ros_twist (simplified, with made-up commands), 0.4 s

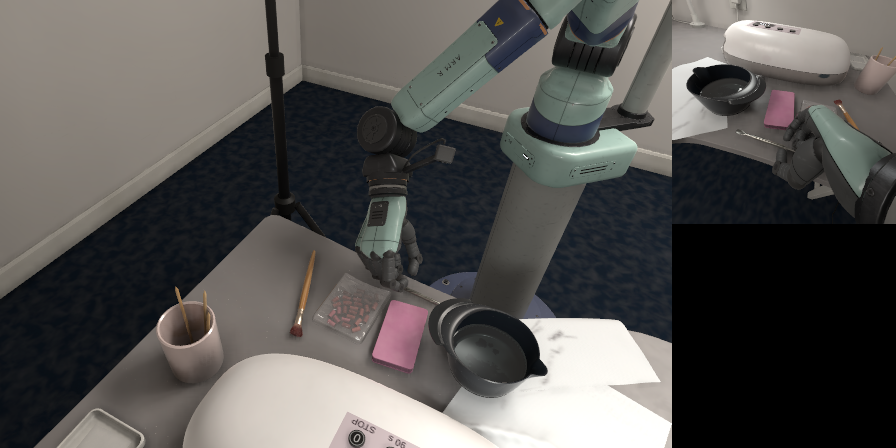R 503 300 14, -33 38 -87, 75 66 0, 5, tips 18 32 107, 18 62 107, 6 43 74, -10 40 66, -21 39 60. Camera 761 732 573, -22 -71 -67, -96 28 2

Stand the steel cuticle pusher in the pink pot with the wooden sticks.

twist: {linear: {x: 0.002, y: 0.007, z: -0.023}, angular: {x: 0.00, y: 0.00, z: 0.00}}
gripper: {position: 0.005}
thumb: {thumb_x: 0.000, thumb_y: 0.000, thumb_z: 0.000}
index: {index_x: 0.000, index_y: 0.000, index_z: 0.000}
middle: {middle_x: 0.000, middle_y: 0.000, middle_z: 0.000}
ring: {ring_x: 0.000, ring_y: 0.000, ring_z: 0.000}
little: {little_x: 0.000, little_y: 0.000, little_z: 0.000}
